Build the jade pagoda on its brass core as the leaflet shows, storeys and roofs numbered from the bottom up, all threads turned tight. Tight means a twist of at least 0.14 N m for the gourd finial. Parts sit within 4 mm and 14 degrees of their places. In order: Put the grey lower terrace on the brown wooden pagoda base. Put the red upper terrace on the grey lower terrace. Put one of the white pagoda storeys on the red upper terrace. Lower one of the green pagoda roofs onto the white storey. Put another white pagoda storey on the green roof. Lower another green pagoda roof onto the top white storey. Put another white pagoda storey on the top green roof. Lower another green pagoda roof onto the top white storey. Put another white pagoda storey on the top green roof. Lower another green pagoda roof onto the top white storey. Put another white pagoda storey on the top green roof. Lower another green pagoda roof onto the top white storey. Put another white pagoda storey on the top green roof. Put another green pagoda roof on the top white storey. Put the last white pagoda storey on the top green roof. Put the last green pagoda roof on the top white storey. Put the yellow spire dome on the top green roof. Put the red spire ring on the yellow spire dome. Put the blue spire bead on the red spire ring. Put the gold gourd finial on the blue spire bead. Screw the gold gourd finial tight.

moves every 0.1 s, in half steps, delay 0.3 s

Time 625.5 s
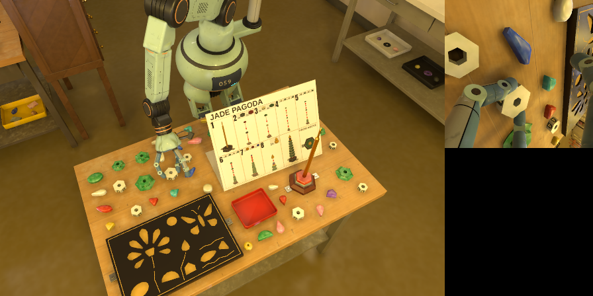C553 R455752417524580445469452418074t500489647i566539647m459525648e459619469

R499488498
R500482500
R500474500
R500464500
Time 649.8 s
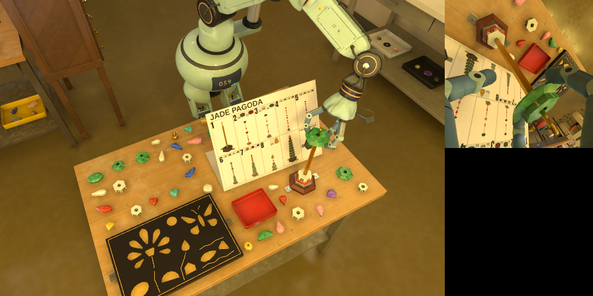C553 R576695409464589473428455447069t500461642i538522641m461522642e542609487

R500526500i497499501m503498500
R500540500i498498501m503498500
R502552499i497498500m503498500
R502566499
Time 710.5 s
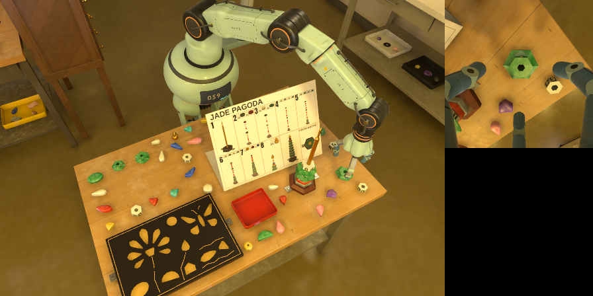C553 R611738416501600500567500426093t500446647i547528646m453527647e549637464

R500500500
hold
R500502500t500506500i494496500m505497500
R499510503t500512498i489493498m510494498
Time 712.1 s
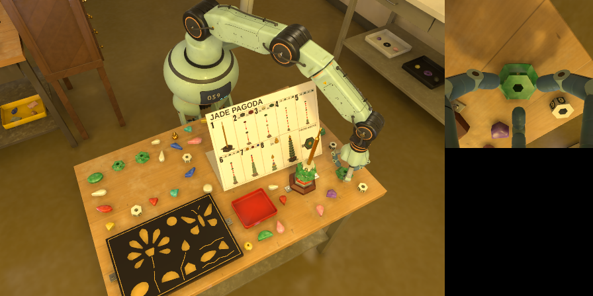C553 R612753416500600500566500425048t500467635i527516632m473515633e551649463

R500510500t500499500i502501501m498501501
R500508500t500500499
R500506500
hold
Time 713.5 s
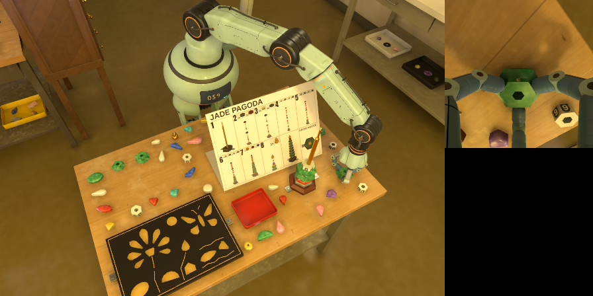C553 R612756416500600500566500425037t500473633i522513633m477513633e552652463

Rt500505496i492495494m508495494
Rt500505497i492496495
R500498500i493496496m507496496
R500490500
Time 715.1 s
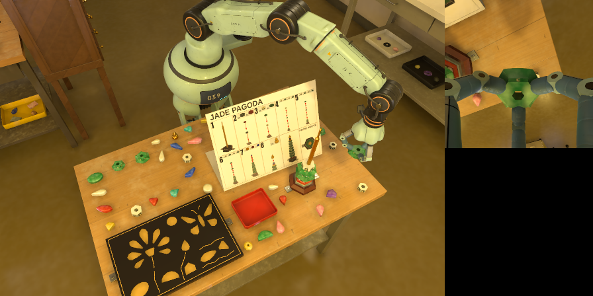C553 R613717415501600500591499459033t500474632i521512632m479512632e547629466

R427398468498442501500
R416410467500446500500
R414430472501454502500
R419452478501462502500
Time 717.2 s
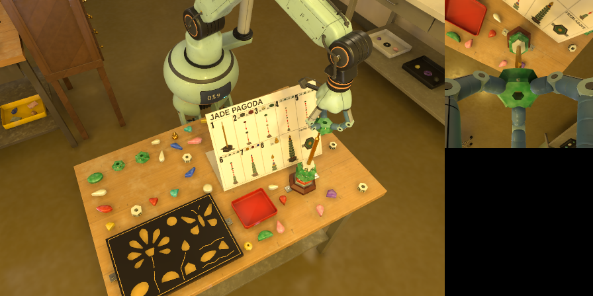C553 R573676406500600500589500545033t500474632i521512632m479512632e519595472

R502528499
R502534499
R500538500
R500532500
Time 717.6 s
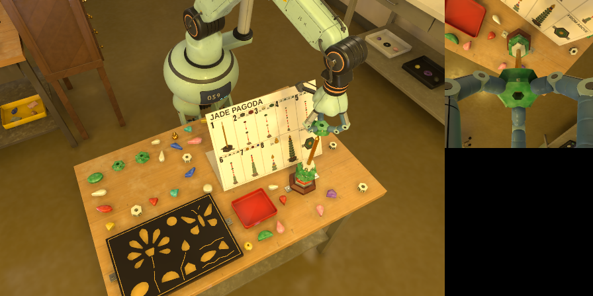C553 R572680406500600500589500546033t500474632i521512632m479512632e519595472

R500524500
R500518500
R500514500
hold
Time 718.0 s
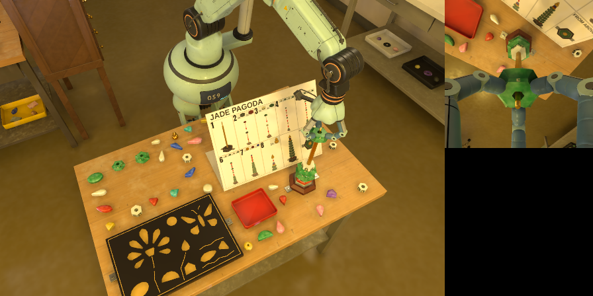C553 R572688406500600500589500546033t500474632i521512632m479512632e520596470

hold
R500500500t500503499i495497498m505497498
R500496500t500501499i498499499m502499499
R500488500t500499500i501500500m499501500
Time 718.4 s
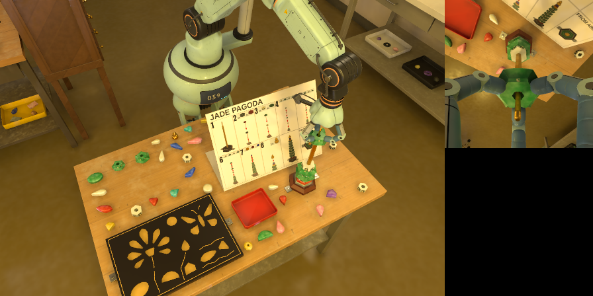C553 R572691406500600500589500546033t500474632i521512632m479512632e520597470

R500482500499502498500t500497500i503502500m497502500
R494482501502512490500t500495500i504503500m496503500
R488486499504522480500t500491507i516509513m484509513
R485494496506526475500t500484513i517510514m483510514
R486502498506526475500t500485513
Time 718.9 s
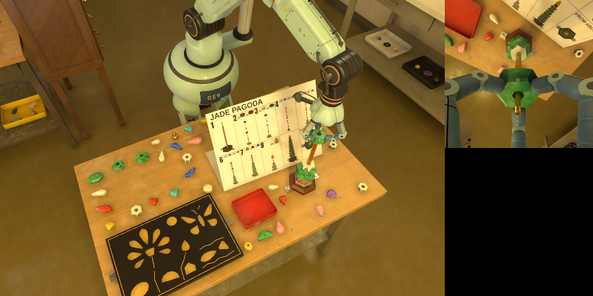C553 R572689406501600500589500546037t500473632i523512632m477513632e520596470

R488504499506526475500
R488506499506528475500t500495503
R488506499506528475500
R488506499504526476500t500499500
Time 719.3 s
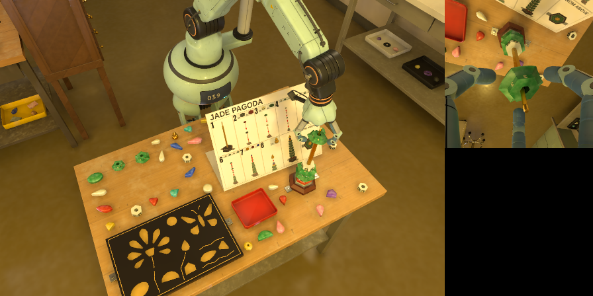C553 R569687406517599502594483528073t500457644i539522645m461523645e514592472

R492506502503526474500
R498508505504524476500t500501500
R499518503504516485500
R500528500
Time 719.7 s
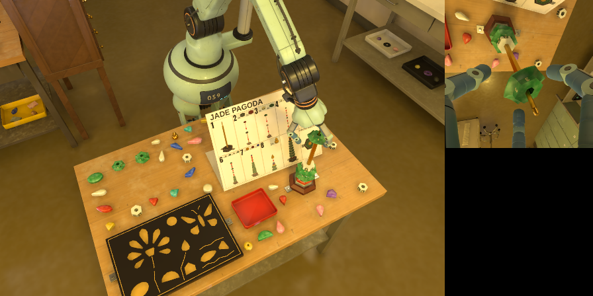C553 R568688406535594500593465508078t500453647i541523646m459524646e508589473

R500530500
R501524502
R501514502
R500506500
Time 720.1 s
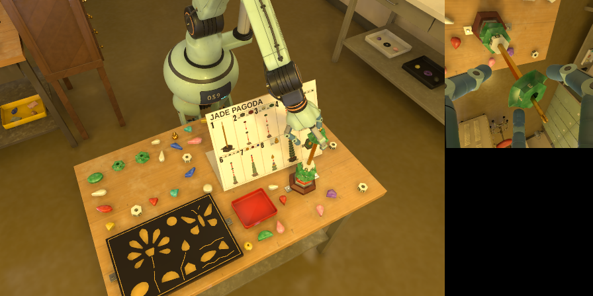C553 R568692406545589498589454495078t500453647i541523646m459524646e506588473

hold
hold
Rt500505497i495497497m505497497
Rt500511491i490494490m510494490
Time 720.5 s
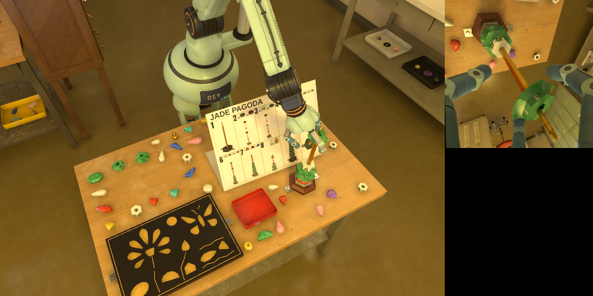C553 R568696407545589498589455496078t500453647i541523646m459524646e507589471

Rt500510492i493496496m507496496
Rt500505499i495497500m505497500
Rt500505500i491496499m507496499
Rt500506498i489495496m510495496
Rm508495496
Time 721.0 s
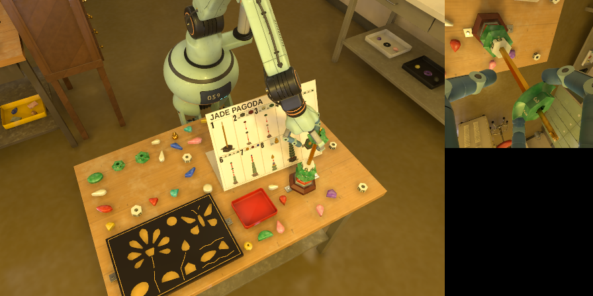C553 R568696407545589498589455496060t500463640i534519640m467519640e507589471

Ri495498498m505498498
Rt500501499i497499499m502499499
hold
Rt500501498i498499498m502499498
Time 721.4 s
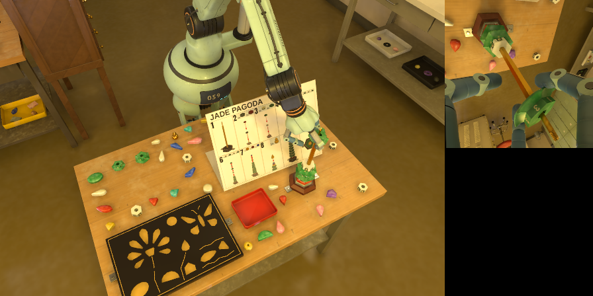C553 R568696407545589498589455496044t500469638i526514638m475514638e507589471

Rt500502497i497499496m502499497
Rt500495499i506504498m493504498
Ri508506499m491506499
Ri509506500m491506500
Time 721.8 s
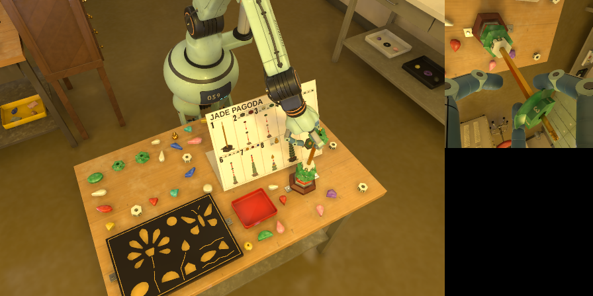C553 R568696407545589498589455496041t500470637i525513638m476513637e507589471

Ri506505500m494504500
R500498500500498500500t500499501
R501500497500484500500t500499500m499501500
R500500496500470500500t500500499i499500500m501500500
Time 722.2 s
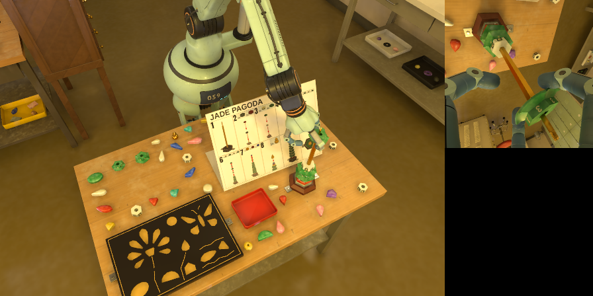C553 R568696407545589498589455496052t500466636i530517636m470517636e507589471

R498500492500464500500t500500499m502500500
R499500494500462500500i497499500m503500500
R501502493500462500500i497498499m503499500
R504504494500464500500m503499500
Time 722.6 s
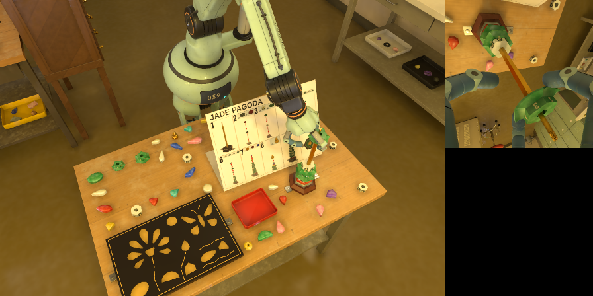C553 R568695406545589503589455506059t500465636i534520636m466519636e507591469

R504506494500468500500i497498499m503499500
R502510495500474500500i497499500
R501518497500484500500i497499500
R500526500m502499500
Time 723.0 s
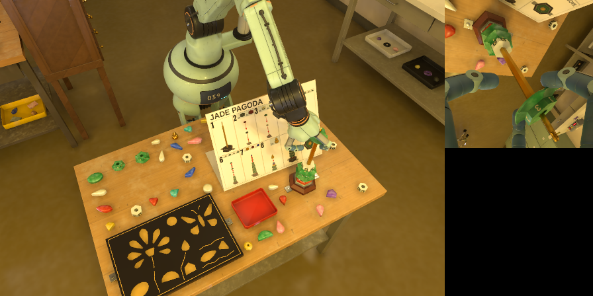C553 R568696405543589515584454531056t500465636i532518635m468518636e509597464

R500538500m501499500
R500552500i500500501m500499500
R500566500m499500500
R500572500i501500500
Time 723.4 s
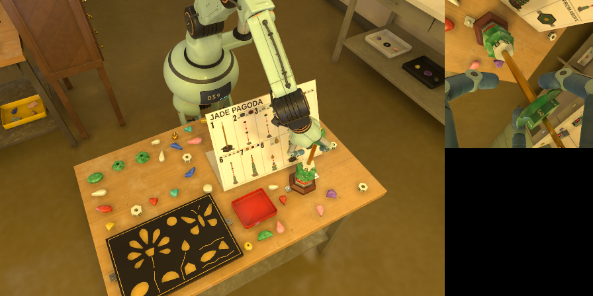C553 R568700405540589521579454541053t500465636i529517635m470518636e510601460

R500570500i501500500
R500564500
R500552500
R500542500
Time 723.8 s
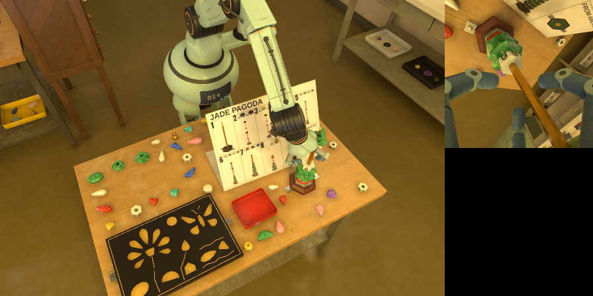C553 R568713405540589521579454541053t500465636i530517636m470517636e512607456

R500532500
R500526500
R500522500
R500518500i499501500
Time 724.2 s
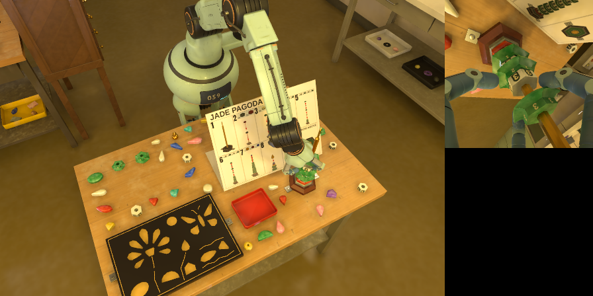C553 R568725405540589521579454541054t500465636i531517636m470517636e514613452

R500514500
R499510498
R494506496
R488502493
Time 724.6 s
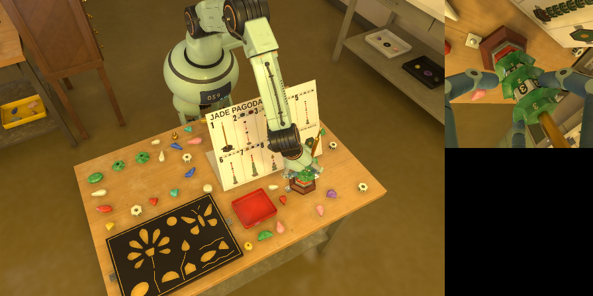C553 R568730405540589521579454541054t500465636i531517636m470517636e515616450

R480498490
R474494488
R472486487i500499500
R471478485
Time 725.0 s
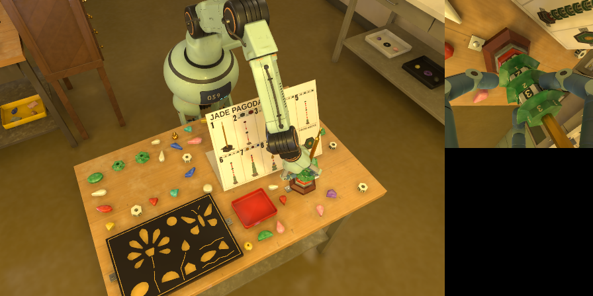C553 R567732404541589521579454541054t500465636i530518636m470517636e515617449

R468472484
R472468487
R482478491
hold
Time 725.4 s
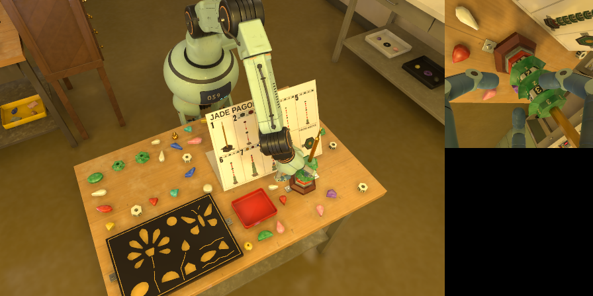C553 R561729401541589521579454541054t500465636i530517636m470517636e511615449

hold
hold
R489490496501502502500t500498503i505503507m495503507
R474480492503506501500t500485511i516509511m485509511
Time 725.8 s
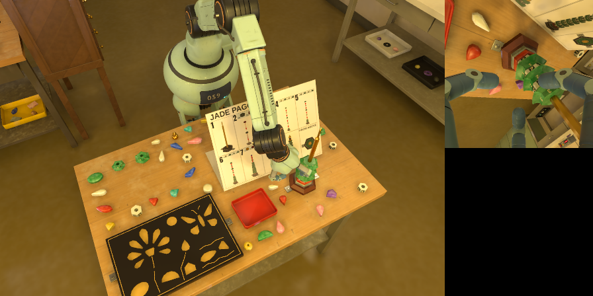C553 R557724399541589521579454541053t500465636i530517636m470517636e509613449

R454474486503512501500t500478510i516510508m484509508
R432474483504516500500i514508505m486508505
R408476484507520501500i508505501m492505501
R389482484507524501500
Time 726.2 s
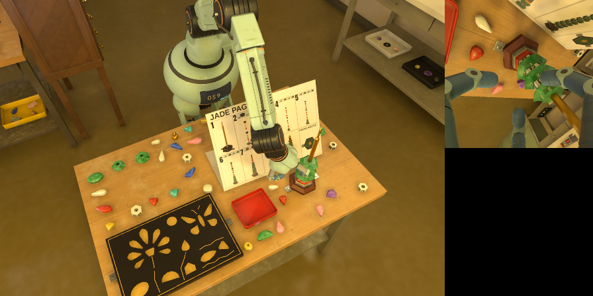C553 R554722398541589521580454539065t500461640i536521642m464521642e507612449

R377490487510528502500t500499500i502501500
R373498489510532502500t500499500
R371504490510534502500
R370508491511534499500
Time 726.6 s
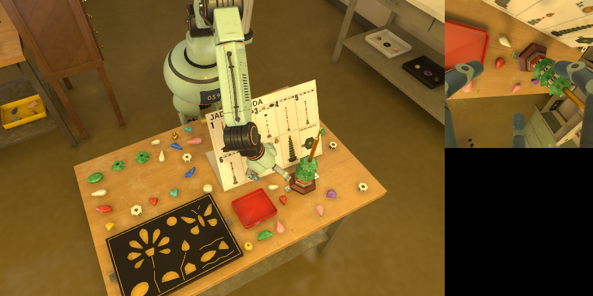C553 R536717394543588518585454524098t500443646i549529647m451529647e497607450

R373512493513534499500
R371514494513536499500
R373516493511536499500
R372518496510536498500
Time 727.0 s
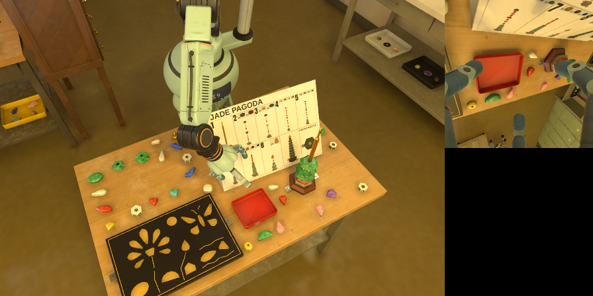C553 R508717392547587513588453499100t500442646i550529647m450529646e483606449

R372520496509538496500
R372524496511538495500
R374526495511536495500
R376528494509534496500
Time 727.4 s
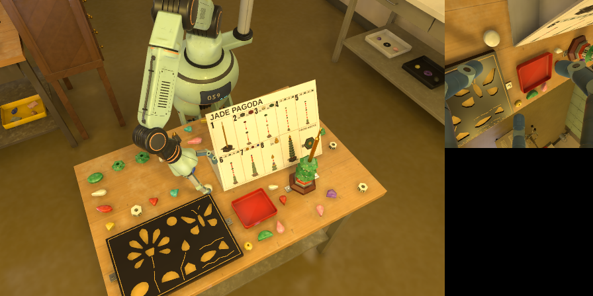C553 R480721390552585507583452471100t500442646i550529647m450529646e467609448

R378532495506532495500
R378536495506532495500
R379540493506530495500
R390542492505528496500
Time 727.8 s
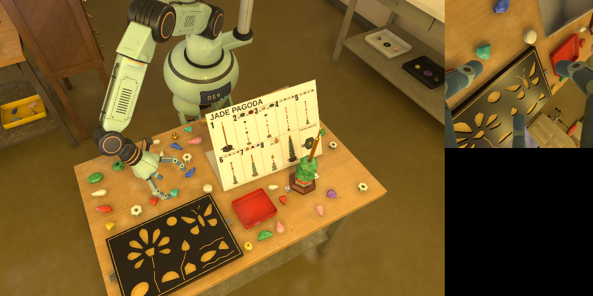C553 R452726389556583499569452446100t500442646i550529647m450529646e450618447

R412542493503522496500
R434542491503518496500
R458536491501512497500
R479528492499508498500
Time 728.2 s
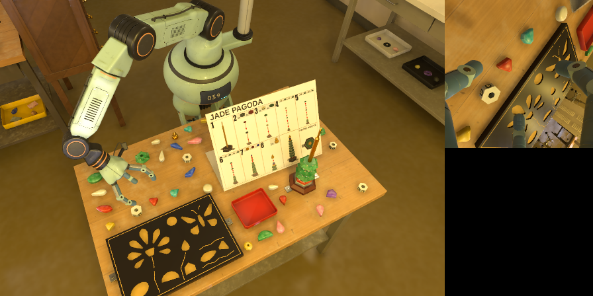C553 R427734387559580490553453429100t500442646i550529647m450529646e434633448

R491516495500504500500
hold
hold
hold
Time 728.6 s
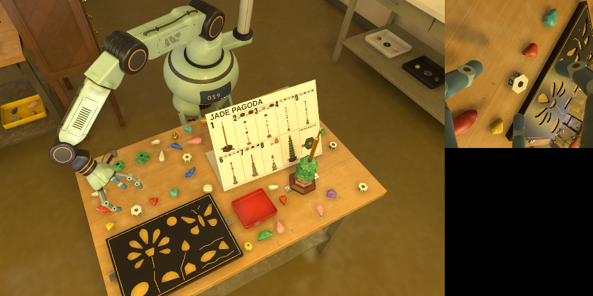C553 R417742385560579486545452424100t500442646i550529647m450529646e427644449

Rt500520500i508504500m503498500
Rt500512503
Rt500510504i507504500
Rt500509503i506504500
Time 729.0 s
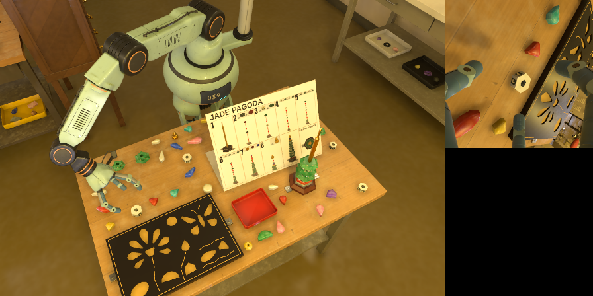C553 R416743385559579485544453424100t500442646i550529647m450529646e427645449

Rt500513502i505503500
Rt500516500i505503500
Rt500516499i505503500
Rt500517497i505503499
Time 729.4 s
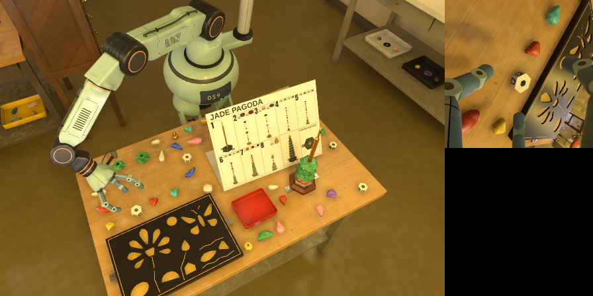C553 R417743385559579485544453424094t500456650i558533647m453527646e427645449

Rt500517497i503502500
Rt500513497
hold
hold
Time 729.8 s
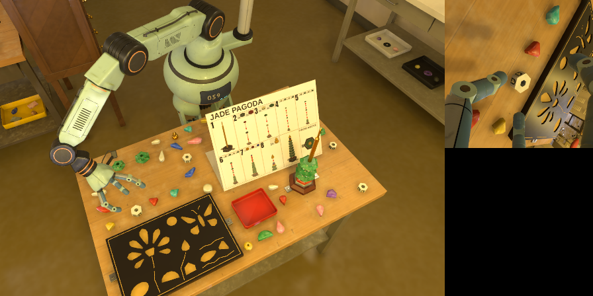C553 R417743385559579485544453424086t500477650i565537647m453527646e427645449

R514508493
R527518487500502500500
R532524487
R528526489
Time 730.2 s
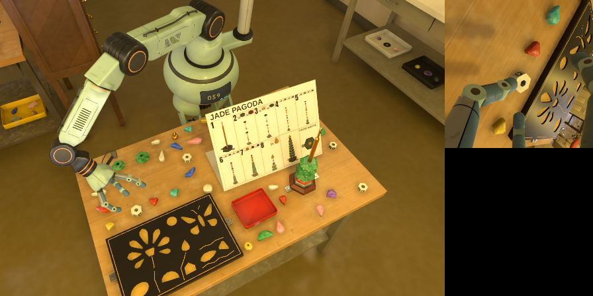C553 R417743385559579485544453424078t500489647i566538647m453527646e427645449

R522524490
R518522491
R514518493
R509514496
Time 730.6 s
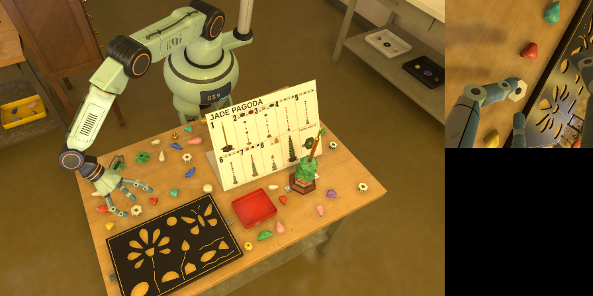C553 R423748382559579485544453423078t500490647i566538647m453527646e430647446

R505510497
R504506498
R504502498
hold
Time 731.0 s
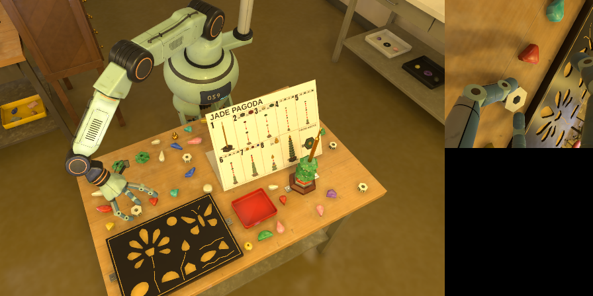C553 R426752381559579485544453423078t500490647i566538647m453527646e431649445

R500500500
hold
Rm508495500
Rm512493501
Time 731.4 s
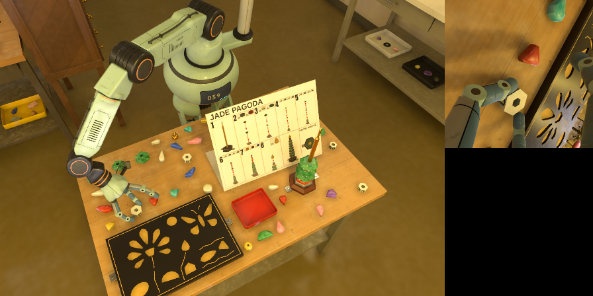C553 R426752380559579485544453423078t500490647i566538647m453527646e431650445

hold
Rm510494501
Rm511494500
Rt500501500m512493499
Rt500502500
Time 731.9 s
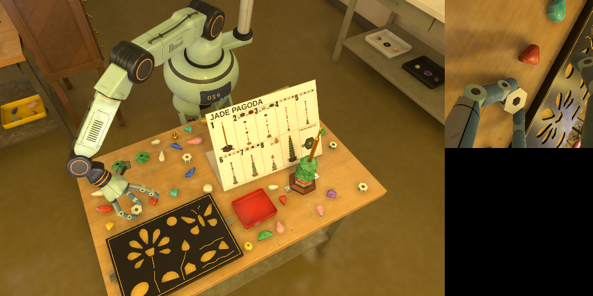C553 R426752380559579485544453423071t500490647i566538647m463522647e431650445

Rt500504499
Rt500506498
Rt500507497
Rt500508496
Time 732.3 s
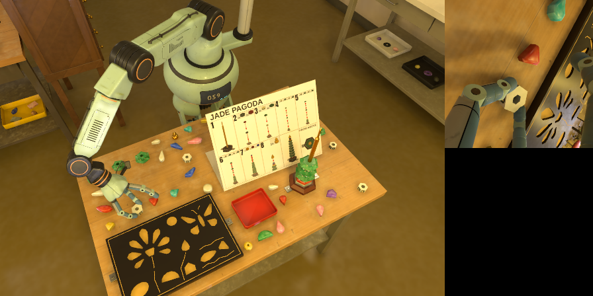C553 R426752380559579485544453423069t500488648i566538647m466521648e431650445

hold
hold
R500496500
R500492500
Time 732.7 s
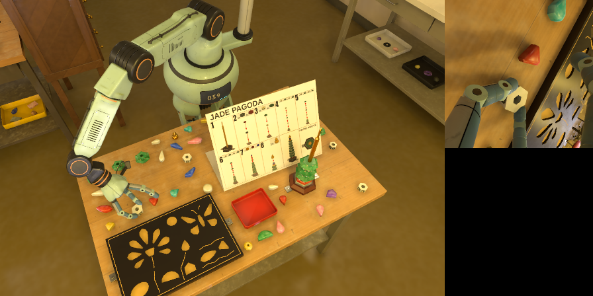C553 R426752381559579485544453423068t500490647i566538647m466521649e431650445

R500486500
R500482500
R500472500
R503458501
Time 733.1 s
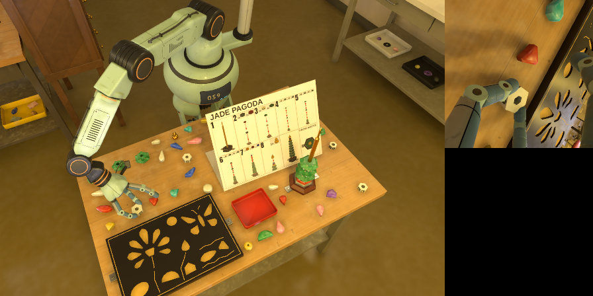C553 R426751380559579485544453423068t500491646i566538647m466522649e432649445

R512440501500498500500
R530426503500494500500
R558416506500488500500
R583412507500486500500
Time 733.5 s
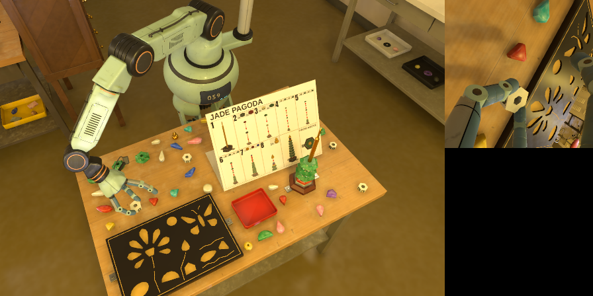C553 R427744381559579485544453423068t500491646i566538647m466522649e432644445

R601416508502484499500
R613420509502484499500
R615428510502482499500
R617432509501482497500
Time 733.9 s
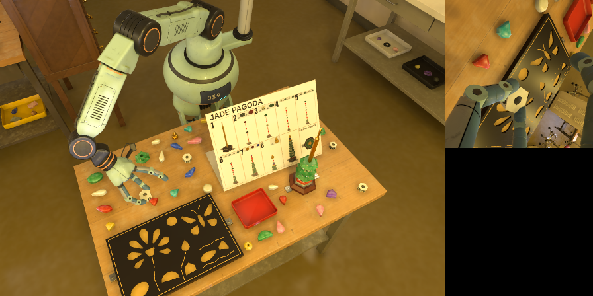C553 R441726382560580489550453427068t500491646i566538647m466522649e441627447

R620436510499482498500
R622438511500480500500
R625440512502480499500
R625442512502480499500
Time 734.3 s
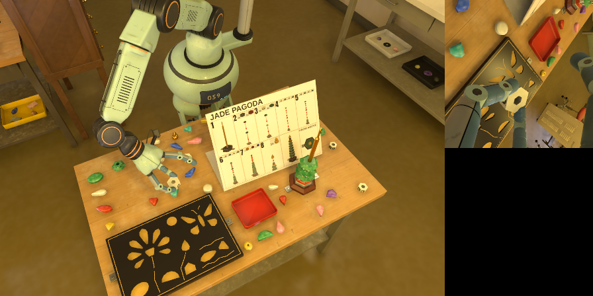C553 R465710384561579497558453434068t500491646i566538647m466522649e456611450

R623444513501480497500
R626446514501480497500
R623448513499482498500
R624448515499482498500
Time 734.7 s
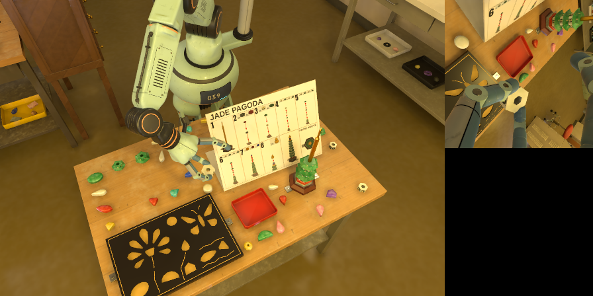C553 R492697387560580506568453443068t500491646i566538647m466522649e471601454

R625450516502482499500
R625452516502482499500
R627452516499482498500
R625456521499484498500
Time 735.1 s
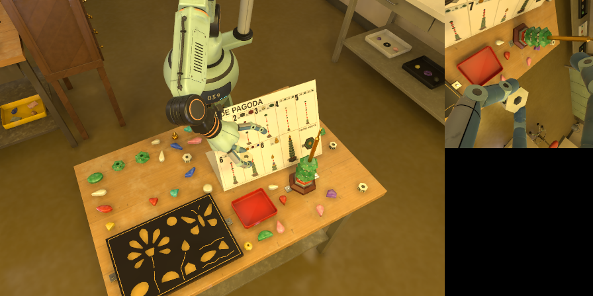C553 R519686391559580514575453453068t500491646i566538647m466522649e483595458

R624460523499484498500
R618464524499486498500
R602472525501490497500
R583482525501492497500
